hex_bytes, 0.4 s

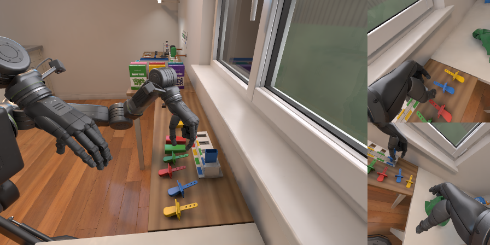R -221 277 344, 0 100 0, 98 0 -21, 96, tips 15 -12 123, 21 106 124, 4 106 125, -13 107 122, -28 104 102. L 1 363 506, -12 96 -24, -89 0 45, 19, tips 16 -22 124, 16 -69 125, 6 -44 73, -10 -40 65, -21 -39 59. Camera 539, 1 49 87, 100 -2 0

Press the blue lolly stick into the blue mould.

7FD7FD7FE800800800000800800800800800800800800800800800800800800800A4A8CE9317B640EB2CC398037DE80A8008008008008008128008008007FF7F3807
